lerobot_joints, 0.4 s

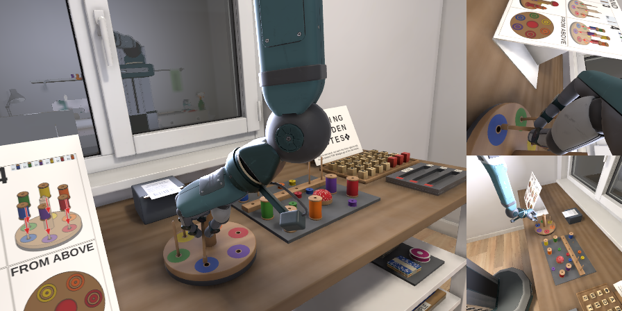R joints -36 81 102 -55 -40, 492 305 89, 52 -10 -85, 38 92 12, 0, tips 15 38 124, 16 56 125, 6 44 72. Torso joints 863. Base. Camera 97 427 323, 87 -42 -26, -45 -89 -9
{"j1.pos": -36.3, "j2.pos": 80.5, "j3.pos": 101.7, "j4.pos": -54.9, "j5.pos": -40.2, "grip.pos": 0, "thumb_x.pos": 15.3, "thumb_y.pos": 38.3, "thumb_z.pos": 124.3, "index_x.pos": 16.0, "index_y.pos": 56.0, "index_z.pos": 125.4, "middle_x.pos": 6.3, "middle_y.pos": 44.0, "middle_z.pos": 71.9, "t1.pos": 863.3, "forward.pos": 0.0, "left.pos": 0.0, "turn_left.pos": 0.0}

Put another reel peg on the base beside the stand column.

{"j1.pos": -36.6, "j2.pos": 80.7, "j3.pos": 101.9, "j4.pos": -55.2, "j5.pos": -43.9, "grip.pos": 0, "thumb_x.pos": 15.3, "thumb_y.pos": 39.9, "thumb_z.pos": 123.9, "index_x.pos": 16.1, "index_y.pos": 54.7, "index_z.pos": 125.0, "middle_x.pos": 6.3, "middle_y.pos": 44.0, "middle_z.pos": 71.8, "t1.pos": 863.3, "forward.pos": 0.0, "left.pos": 0.0, "turn_left.pos": 0.0}
